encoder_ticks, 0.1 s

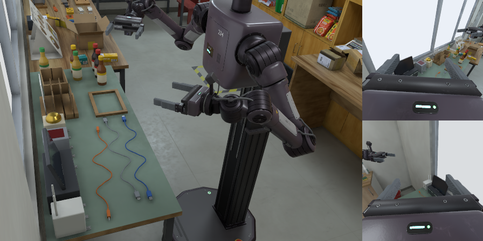R joints -7 45 36 127 -64 27 -117, 443 -212 492, 49 87 -9, 87 -49 -1, 110. L joints -23 34 52 139 -62 21 -117, 411 240 476, 68 -73 -9, -73 -68 -1, 110. Torso joints 852. Base. Camera 757 1118 1032, -34 -75 -57, -93 36 9
1969,2563,2456,3494,1317,2357,719,110,1783,2436,2639,3628,1340,2290,720,110,852,0,0,2048

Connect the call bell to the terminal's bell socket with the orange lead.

1923,2540,2452,3524,1327,2270,723,88,1760,2424,2576,3653,1360,2174,713,85,852,0,0,2048
